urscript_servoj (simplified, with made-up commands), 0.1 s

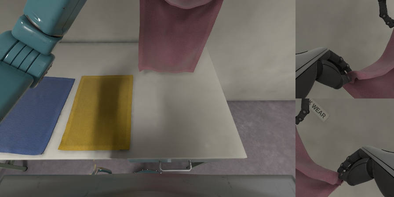R joints 76 45 -41 104 48 -69 30, 613 -223 1258, 49 12 -86, 83 23 51, 0, tips 16 44 123, 24 54 125, 4 54 124. L joints 80 9 -46 94 24 -81 38, 614 -4 1259, 48 -16 -86, -82 27 -51, 0, tips 15 -41 123, 25 -55 125, 5 -57 126. Torso joints 360. Base. Head 0 57. Camera 120 0 1402, 54 0 -84, 0 -100 0
right: servoj([1.3288, 0.7911, -0.7119, 1.8209, 0.8387, -1.2035, 0.5239])
right: rq_move(255)
right: set_thumb([0.016, 0.044, 0.123])
right: set_index([0.024, 0.054, 0.125])
right: set_middle([0.004, 0.054, 0.124])
left: servoj([1.3887, 0.1552, -0.8041, 1.6335, 0.4124, -1.4103, 0.6666])
left: rq_move(254)
left: set_thumb([0.015, -0.041, 0.123])
left: set_index([0.025, -0.055, 0.125])
left: set_middle([0.005, -0.057, 0.126])
set_torso([0.360])
set_base([0.000, 0.000, 0.0000])
set_head([0.0001, 0.9984])

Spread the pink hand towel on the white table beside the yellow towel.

right: servoj([1.2728, 0.7680, -0.6800, 1.8092, 0.8106, -1.1966, 0.5004])
right: set_thumb([0.019, 0.070, 0.110])
right: set_index([0.019, 0.034, 0.116])
right: set_middle([0.005, 0.044, 0.120])
left: servoj([1.3335, 0.1351, -0.7743, 1.6206, 0.3775, -1.3948, 0.6308])
left: rq_move(255)
left: set_thumb([0.019, -0.068, 0.109])
left: set_index([0.019, -0.036, 0.116])
left: set_middle([0.005, -0.046, 0.120])
set_torso([0.382])
